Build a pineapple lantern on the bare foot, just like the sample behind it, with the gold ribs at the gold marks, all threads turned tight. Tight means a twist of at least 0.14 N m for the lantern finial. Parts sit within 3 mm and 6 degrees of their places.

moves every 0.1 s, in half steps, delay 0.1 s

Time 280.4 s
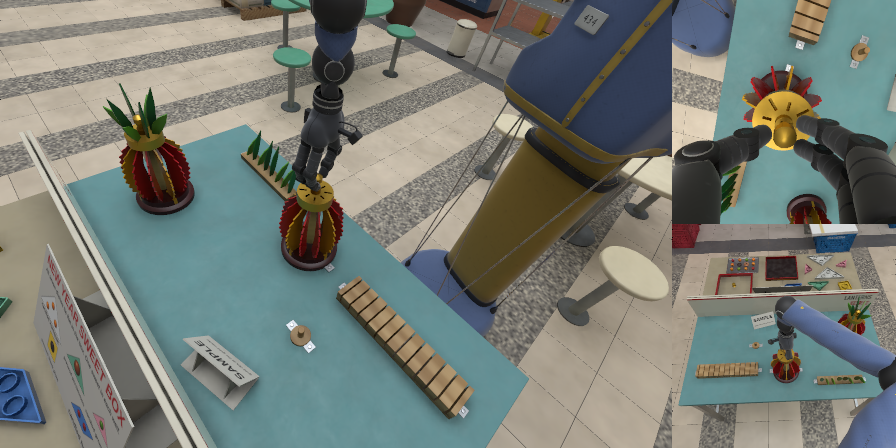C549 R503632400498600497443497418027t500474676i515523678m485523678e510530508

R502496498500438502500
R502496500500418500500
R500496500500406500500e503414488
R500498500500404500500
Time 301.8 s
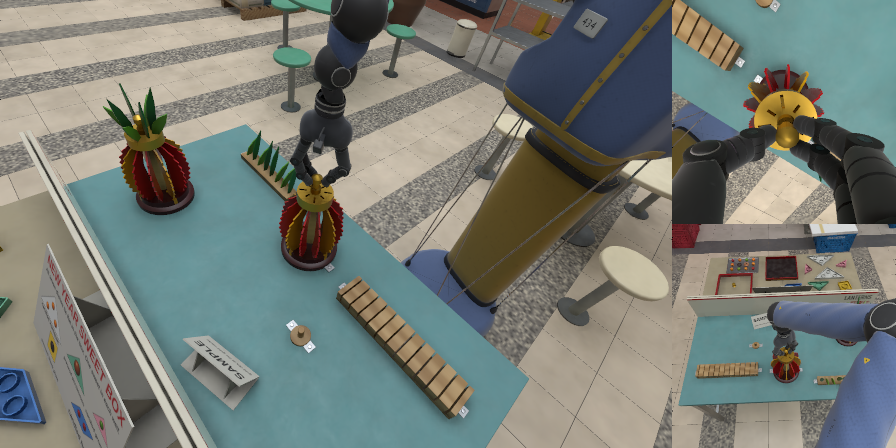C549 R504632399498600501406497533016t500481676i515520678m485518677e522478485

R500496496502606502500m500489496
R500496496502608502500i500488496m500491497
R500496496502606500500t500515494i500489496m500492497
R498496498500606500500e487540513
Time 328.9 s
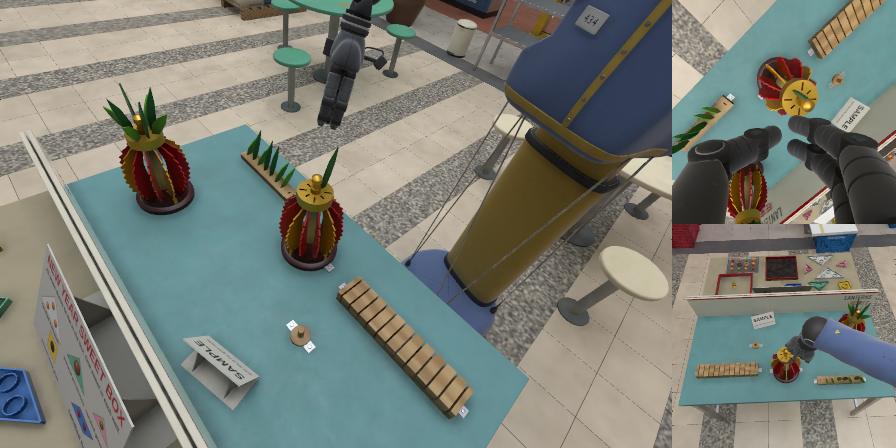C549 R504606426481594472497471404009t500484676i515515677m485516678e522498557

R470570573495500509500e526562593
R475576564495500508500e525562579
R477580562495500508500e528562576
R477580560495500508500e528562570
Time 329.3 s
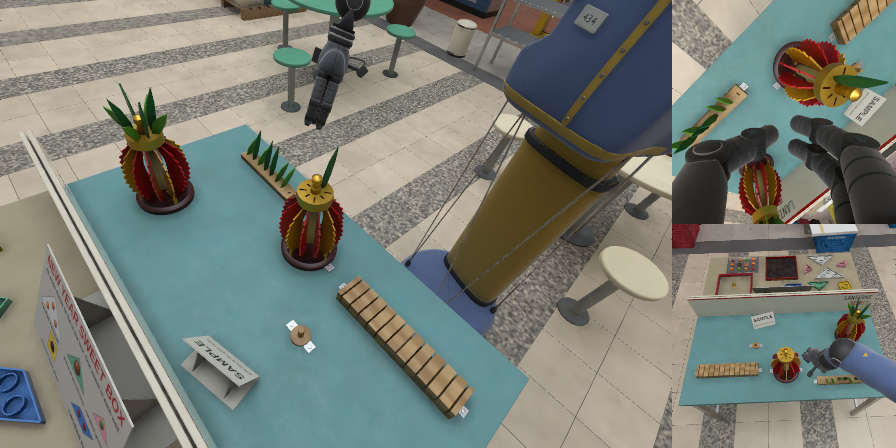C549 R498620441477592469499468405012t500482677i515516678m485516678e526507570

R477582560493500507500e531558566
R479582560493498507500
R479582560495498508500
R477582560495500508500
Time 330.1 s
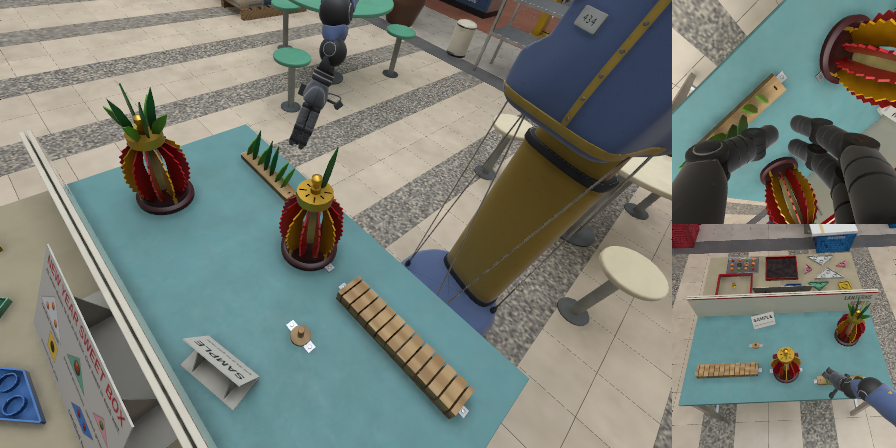C549 R487656467469587462503461408012t500482677i515516678m485516678e538528593

R479580546495498506500
R481570522e508550505
R486556502
R492532495
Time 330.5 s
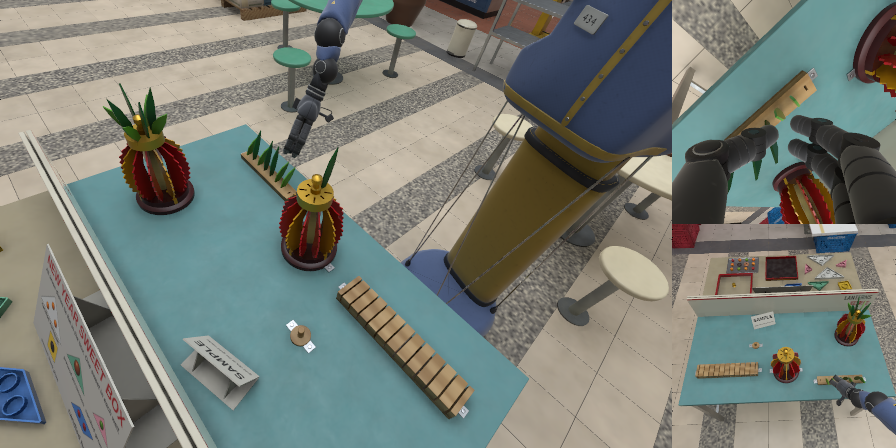C549 R482673476467585460505459409012t500482677i515516678m485516678e541537596

hold
hold
hold
hold
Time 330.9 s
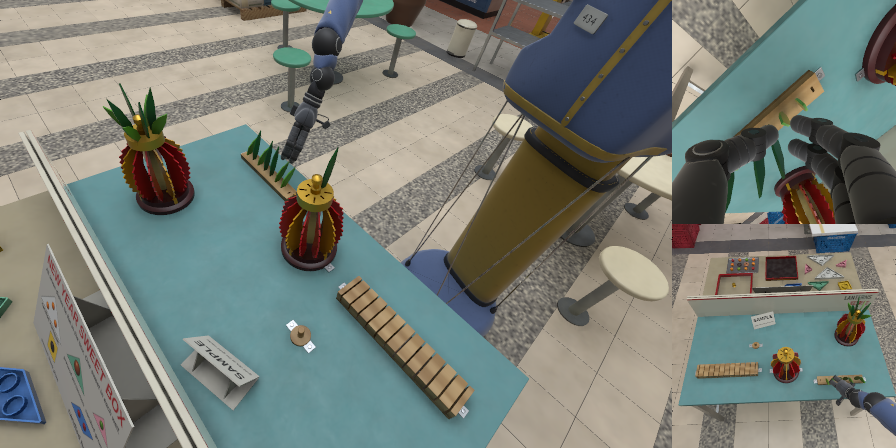C549 R480677476466585460505459409012t500482677i515516678m485516678e540540595

hold
hold
hold
R497510494
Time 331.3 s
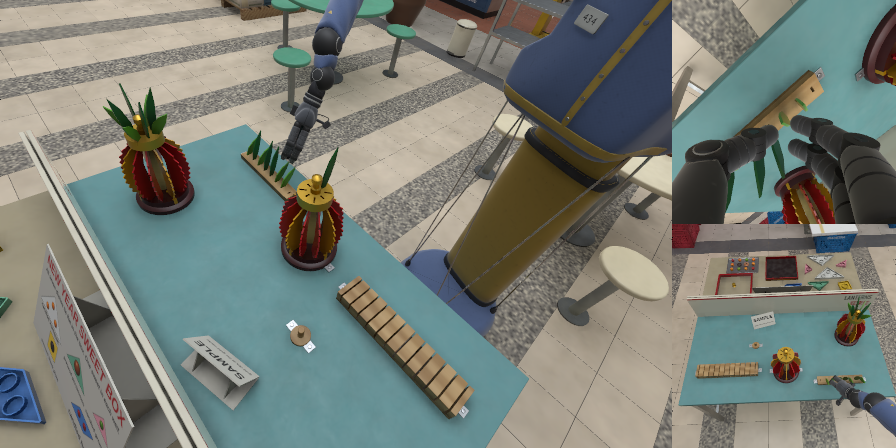C549 R480677476466585459505459409012t500482677i515516678m485516678e540540595

R493522489
R491524489
R493518491
R495512491
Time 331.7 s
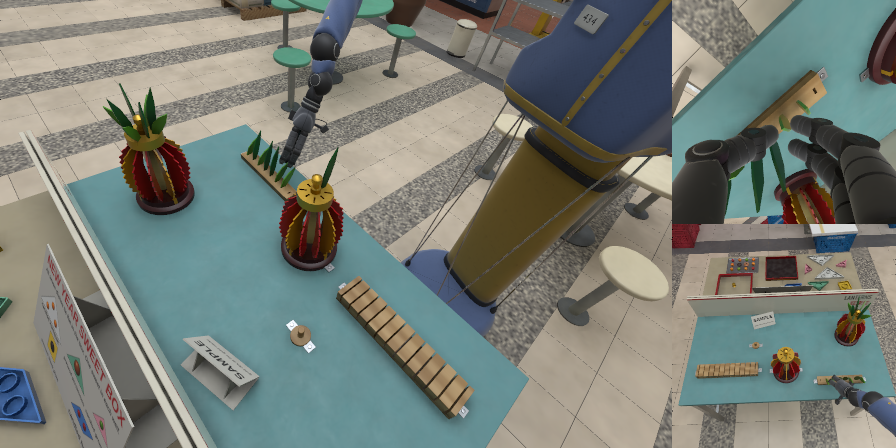C549 R479682474467585460505459409012t500482677i515516678m485516678e538542592

R497510492
R498506496
hold
hold
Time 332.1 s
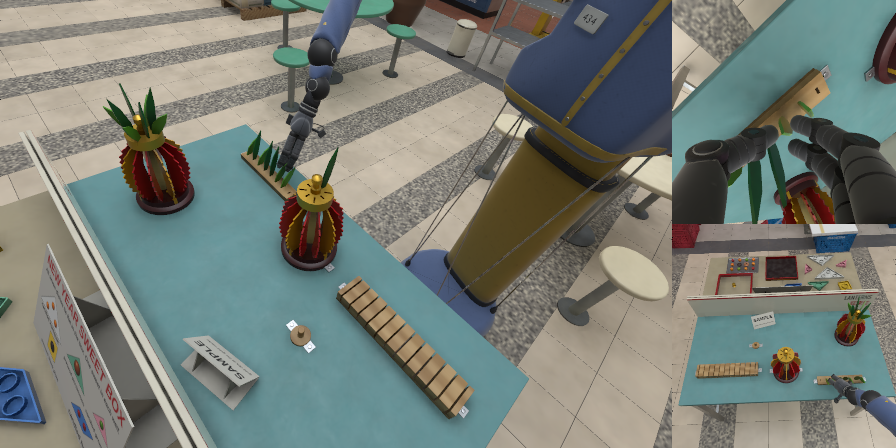C549 R477685473467585460505459409012t500482677i515516678m485516678e537544590

hold
Rt500505500i500496500m500495500
hold
Rt500505500i500496500m500494500
Rt500505500i500495500m500494500
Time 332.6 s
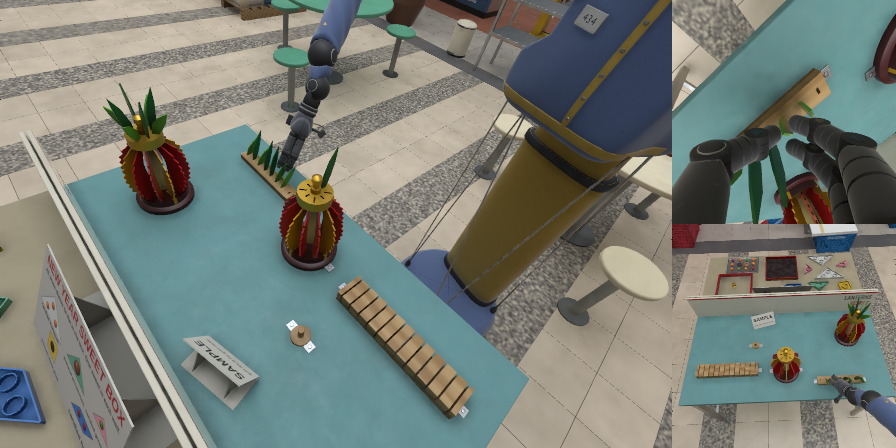C549 R477685473466585459505459409003t500487677i515513678m485512678e537544590

Rt500505500m500495500
Ri500495500
R502490498t500502499i500499499m500498499
R502478500t500504498i500497498m500496498
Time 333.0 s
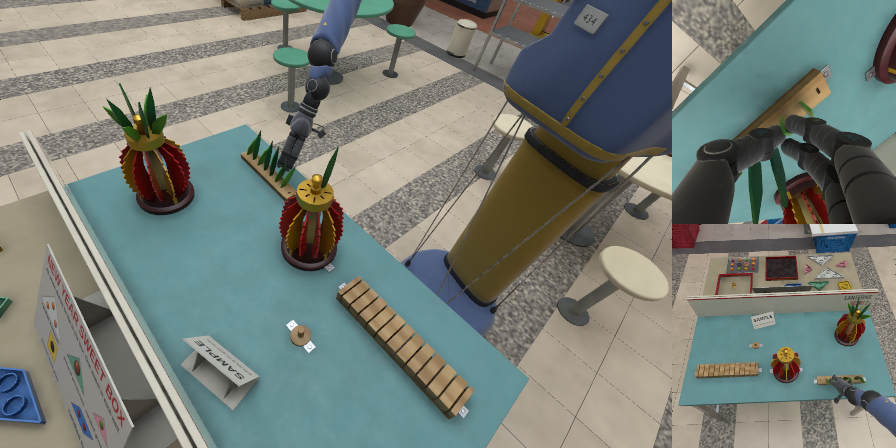C549 R477684473466585460505459409000t500490677i515510678m485507678e537544590

R502460500t500508496i500494497m500494497
R502440500t500508496i500493497m500494497
R502416496e513466524
R502396498m500495498e517456528
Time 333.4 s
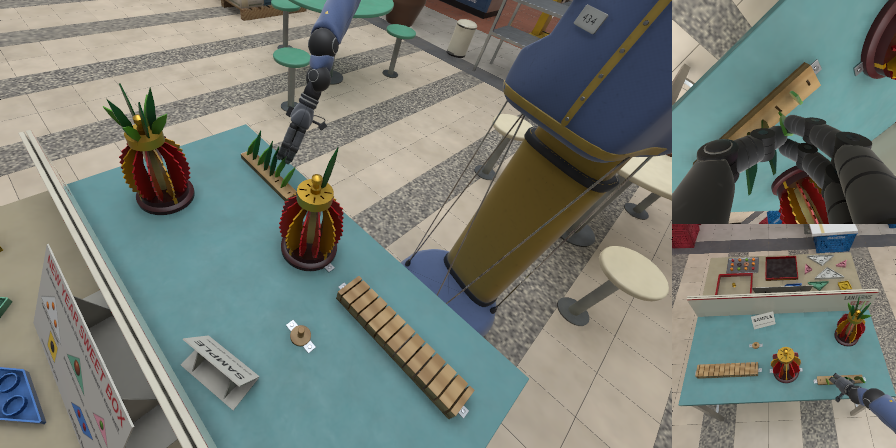C549 R477675473466585459505459409000t500492675i515509677m485505677e539541593

R504386486500490500500e515454526
R504388466500470500500e505458509
R502400444500450500500e489464487
R502416424500430498500e468464462
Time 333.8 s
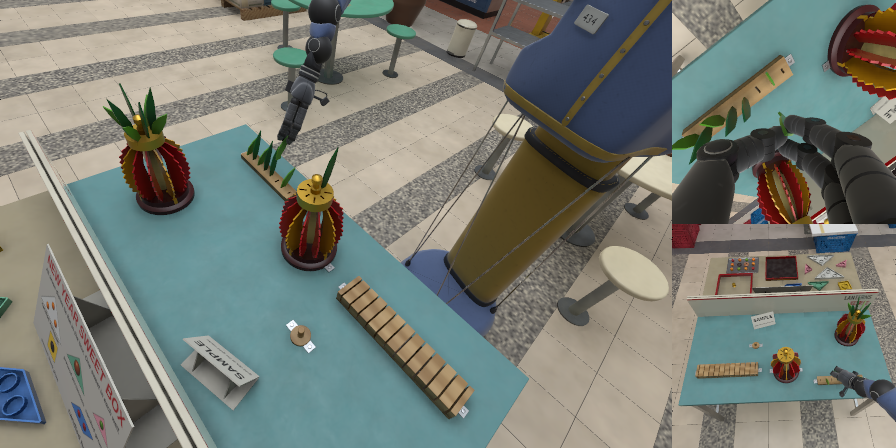C549 R478650466474584453523458412000t500492675i515509677m485504677e541529596

R504436412500418496500e447462430
R503442402500412498500e434460404
R505448400500410498500e427464379
R505450400502410498500e425488363
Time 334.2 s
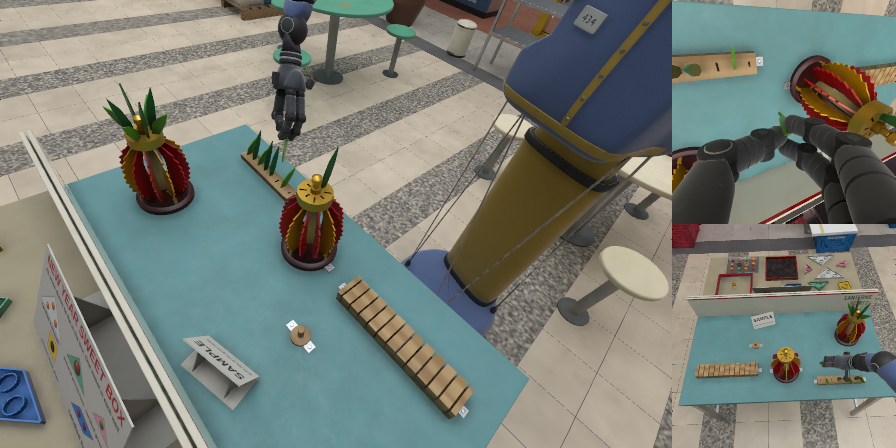C549 R479638447507585447570458442000t500492675i515509677m485504677e528521578

R504452406502416498500e429508357
R507460416502428498500e441518359
R506464424500434498500e448494353
R508468430502440498500e457470342
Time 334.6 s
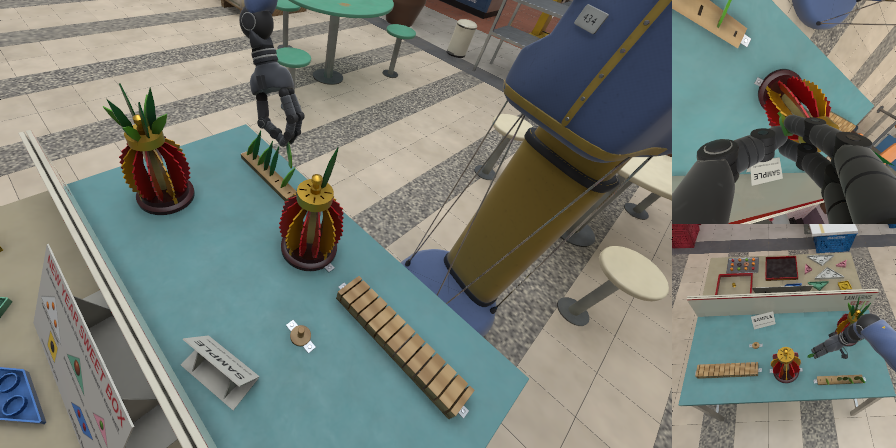C549 R480630430534585459589457487000t500492675i515509677m485504677e516521550

R507468434502444498500e465454341
R509472439502448498500
R507470440502448500500
R506476444502452500500i500493497
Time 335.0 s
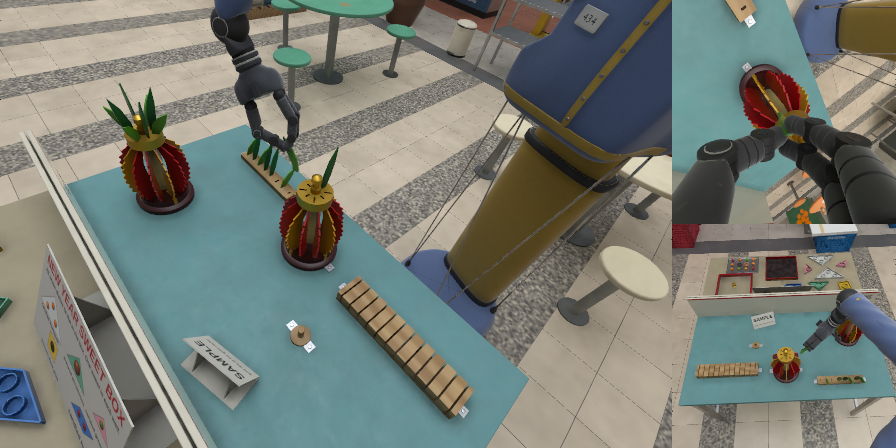C549 R481623417548584476587457522000t500492675i515509677m485504677e511511519

R506476446502456500500
R508476451504456500500
R510476451504456502500
R512486447502456502500
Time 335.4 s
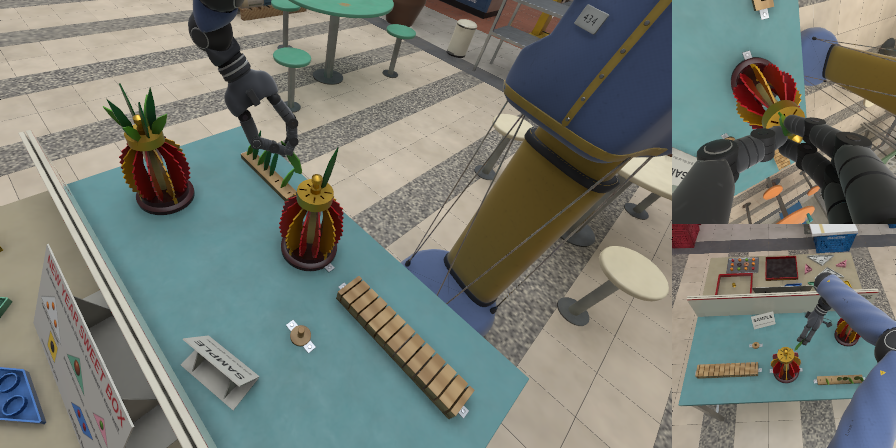C549 R482619408553585491578456545000t500492675i515509677m485504677e512504495

R516500449502458500500
R519510456502462500500
R519528474
R517538494
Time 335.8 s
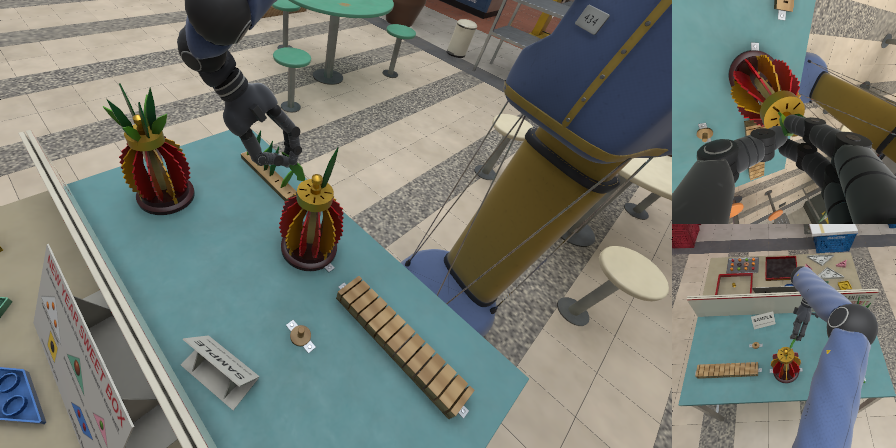C549 R485621398553585507562456565000t500492675i515509677m485504677e520500463

R509526505500498500500
hold
hold
hold
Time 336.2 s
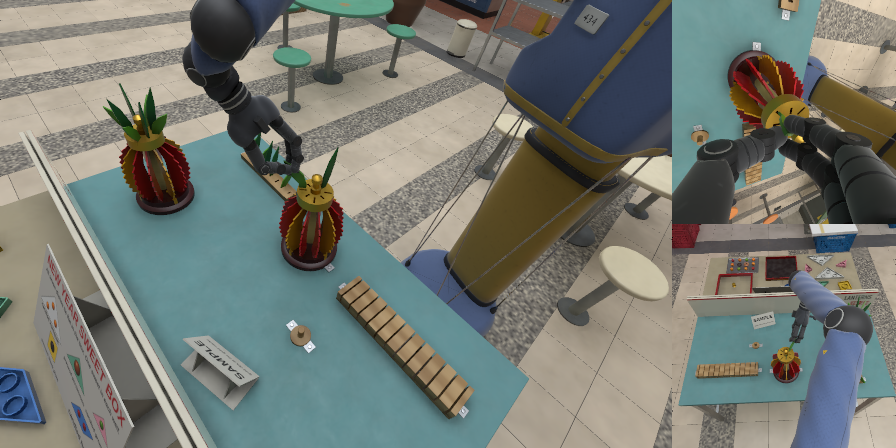C549 R486625399553585507561456566000t500492675i515509677m485504677e520502462

R506498499
hold
R506500503
R506500503
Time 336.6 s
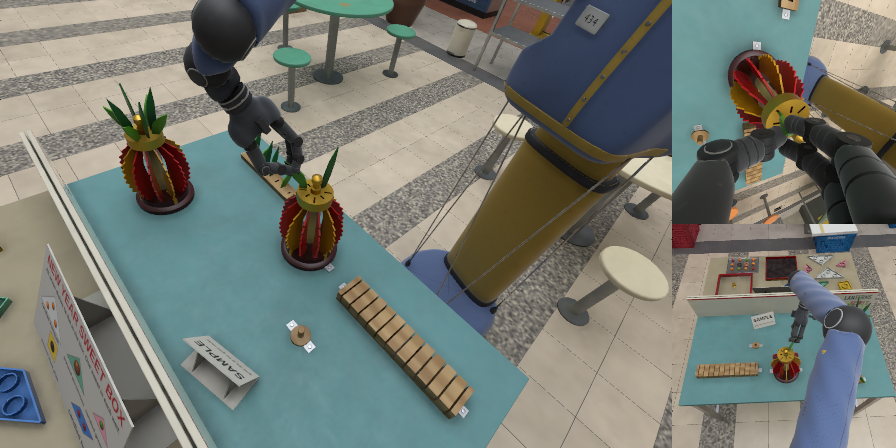C549 R486625398553585507561456566000t500492675i515509677m485504677e520502462

hold
hold
R502496498
R500496496
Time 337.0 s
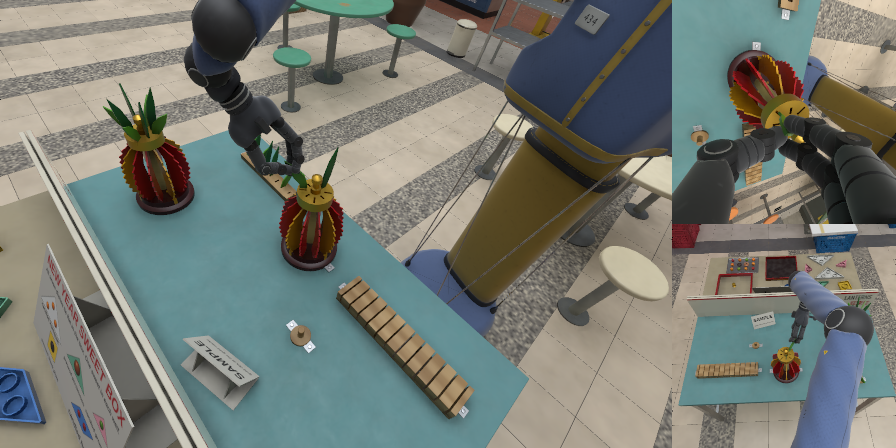C549 R486625399553585507562456566000t500492675i515509677m485504677e520502463

R502500496
R504502498
R504502500
R504502502
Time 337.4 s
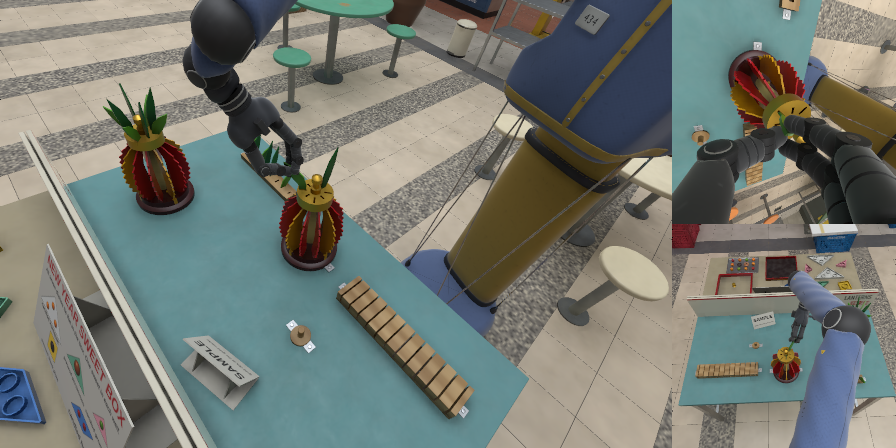C549 R486625398553585507561456566000t500492675i515509677m485504677e520503462

R504502500
R504502500
R506504499
R506504501
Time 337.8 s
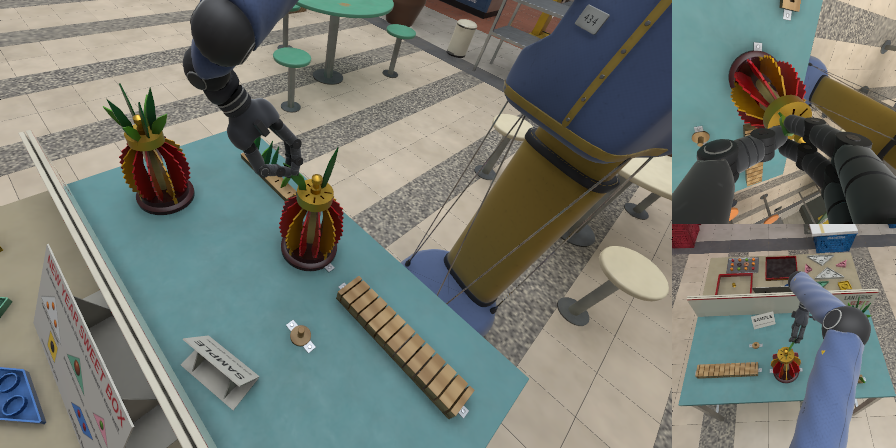C549 R485626398553585507561456566000t500492675i515509677m485504677e520503462

hold
R504498500
hold
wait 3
R504496498
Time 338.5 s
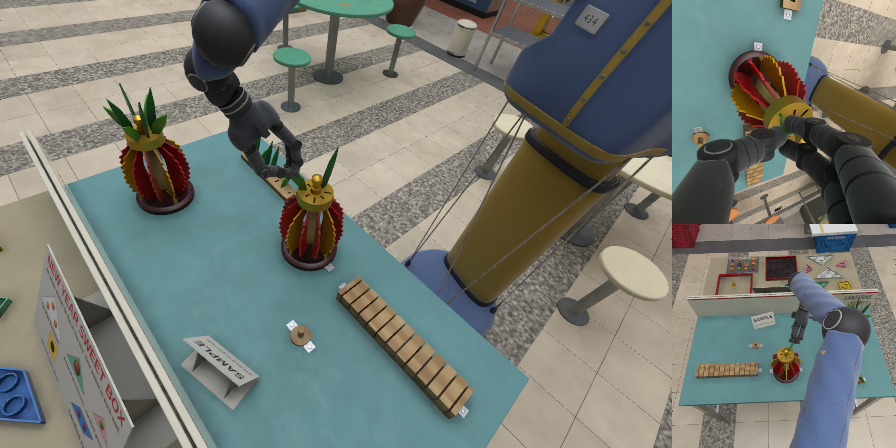C549 R486627398553585507561456566000t500492675i515509677m485504677e520504462

hold
hold
hold
R506502501500500504500
R508506501499500508500
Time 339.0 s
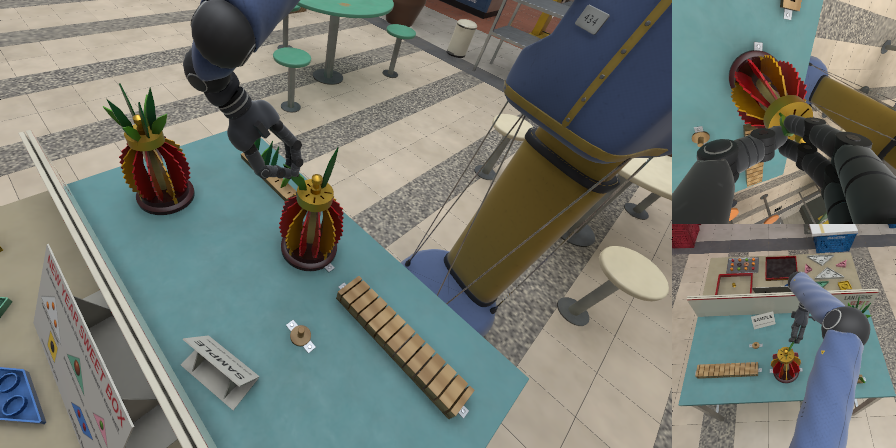C549 R486627398553585507561456566000t500492675i515509677m485504677e520504461

R508506503499500508500
R506504501
hold
hold
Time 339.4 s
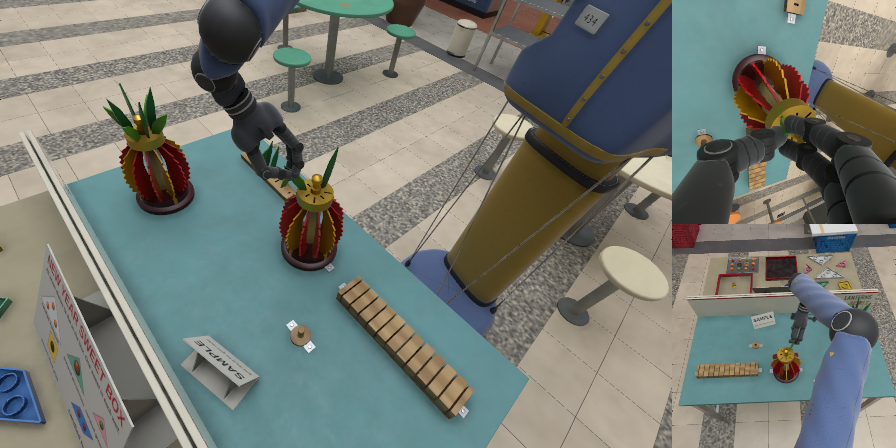C549 R486629398549587507563459566000t500492675i515509677m485504677e518504466

hold
hold
Rt500496499i500503500m500503500
hold
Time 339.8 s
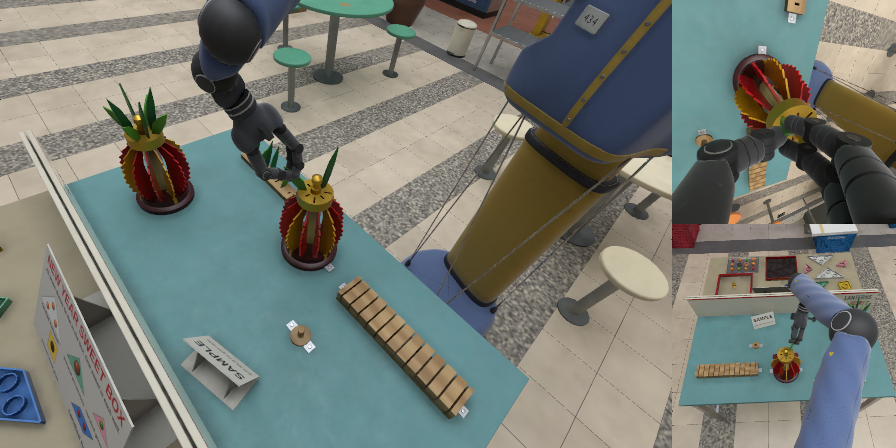C549 R486629398549587507563459566000t500492675i515509677m485504677e518504466

Rt500496499m500503500
Rt500496499i500503499m500503499
Rt500493501i500504500m500504500
Rt500493502i500505501m500504500
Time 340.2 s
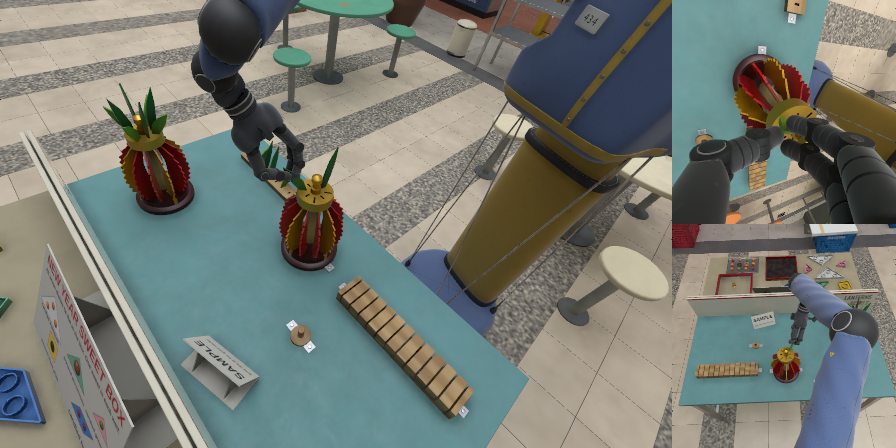C549 R486629398549587507563459566000t500488674i515512677m485507676e518504466

Ri500505501m500505501
Ri500504501m500506501
Rt500498501m500506501
Rm500506501
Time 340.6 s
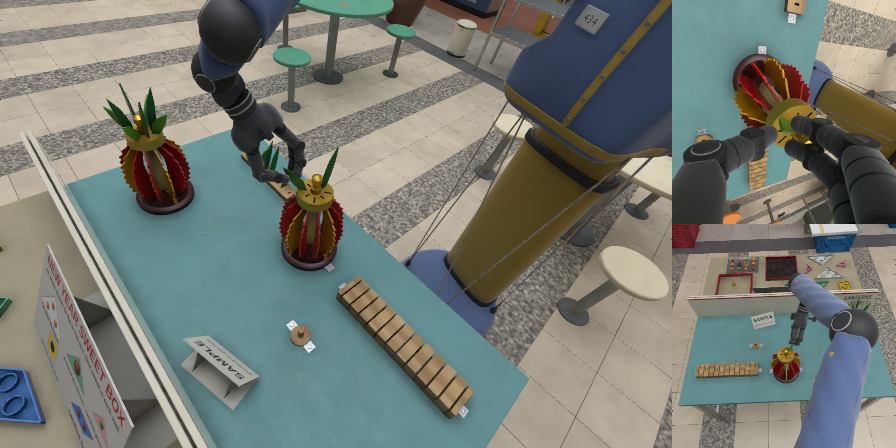C549 R486629398549587507563459566011t500481676i515517678m485513677e518504466

hold
hold
R494478501t500502499i500499500m500499500
R486456502t500505498i500497499m500496499
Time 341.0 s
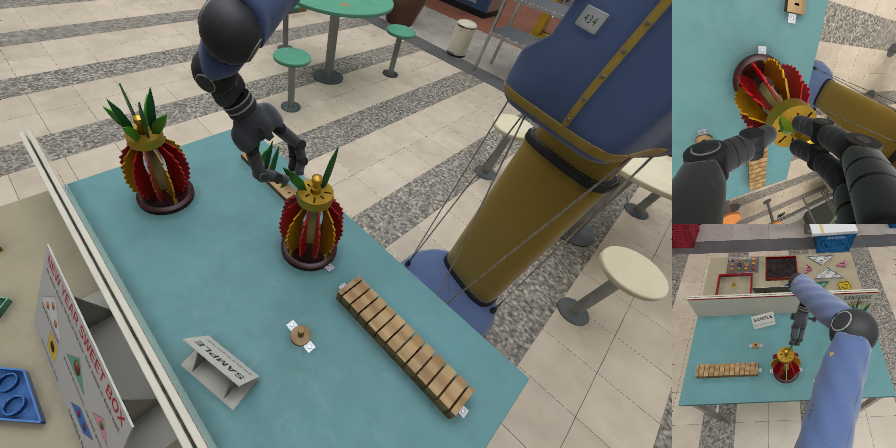C549 R486628398549587507563459566016t500480677i515518678m485518678e519503466

R486430500t500502500i500499500m500499500
R493416509500498504500t500504499i500497499m500497499
R505424545498484514500t500498501i500501501m500501501
R513448586499470524500t500499501i500500501
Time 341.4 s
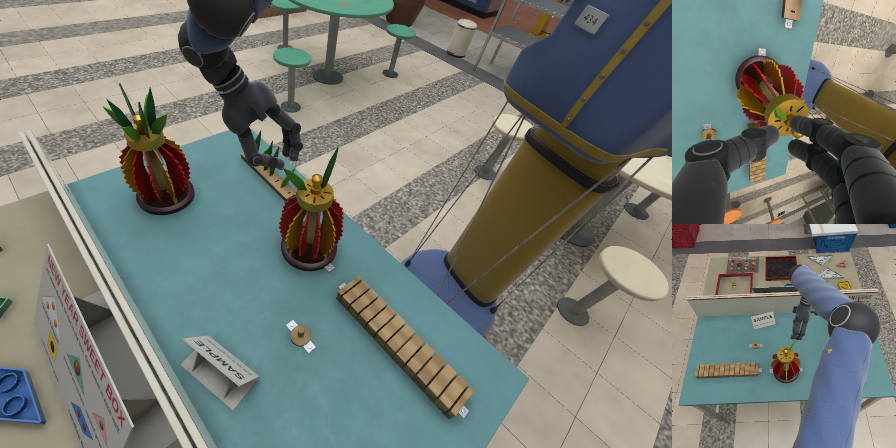C549 R482614400546588507563461567010t500484676i515516677m485516677e520490471

R516490606499464528500t500498501
R517528604497464528500
R514560592495468524500e482512605
R511572578494472521500e472554608
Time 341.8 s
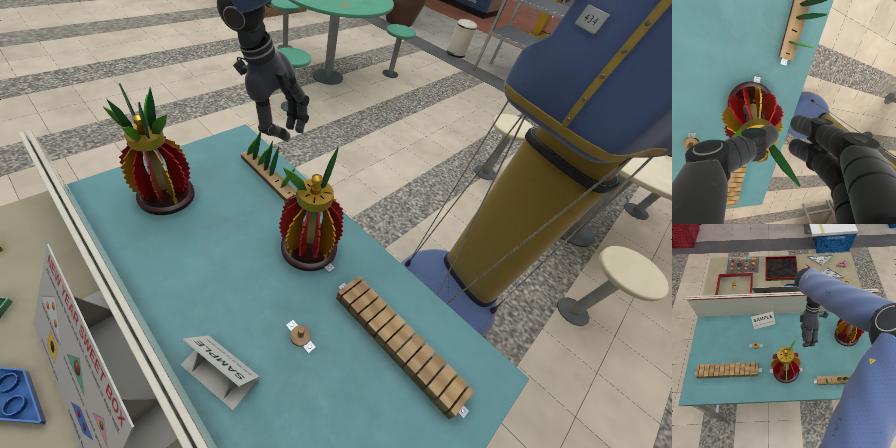C549 R484615422525596515550474582012t500482677i515517678m485517678e518481495

R510582572494474519500e472576608
R510582570494476517500e479572598
R512582570492478517500e483578595
R513580568492478517500e489574595
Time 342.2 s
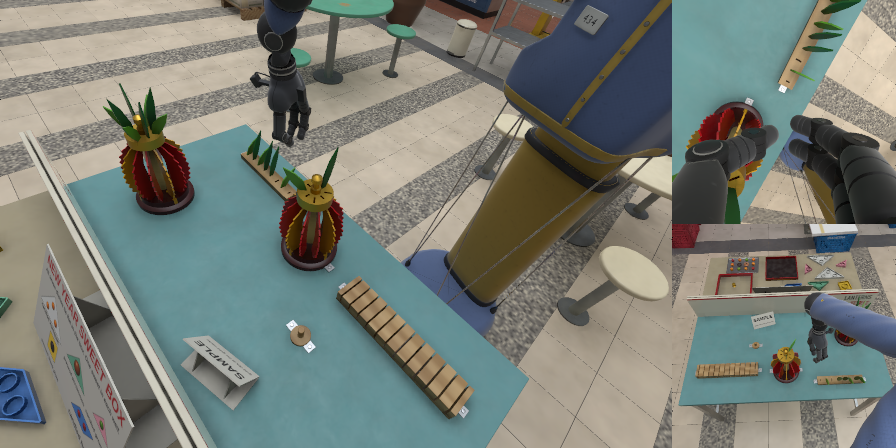C549 R485633438510599513537484592012t500482677i515517678m485517678e514496517

R512584570490476515500e495584600
R511584568490476515500e502588609
R509584567488476515500e509598614
R509584567488476515500e516584606
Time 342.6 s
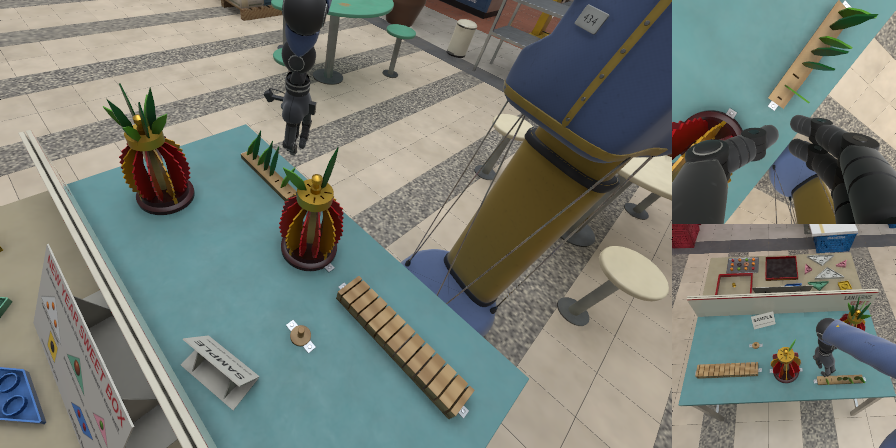C549 R487652453497600507521493597012t500482677i515517678m485517678e514513540

R509584563488478515500
R510582555489480513500
R506574535493486507500e518570558
R501558512496494504500
